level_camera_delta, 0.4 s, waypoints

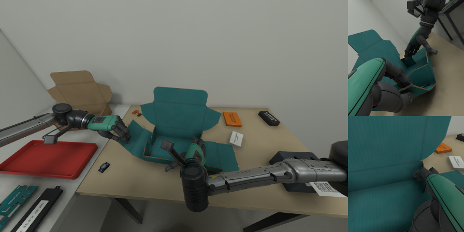R 19 410 266, -41 79 45, 68 -6 73, 96, tips 16 -36 107, 21 129 107, 5 130 109, -13 133 103, -30 124 85. L -203 362 299, 49 87 -1, -87 49 2, 0, tips 15 -39 124, 24 -53 124, 9 -54 125, -10 -43 56, -22 -42 51. Base. Head 7 29. Camera 453, -1 63 78, 100 2 0

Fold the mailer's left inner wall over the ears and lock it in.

R509503502498500503500t499501500i500501500m476514487r518467512l500500499 L498498501500500500506t500504500i500495500m501496500r500500500l501501501 B500500500
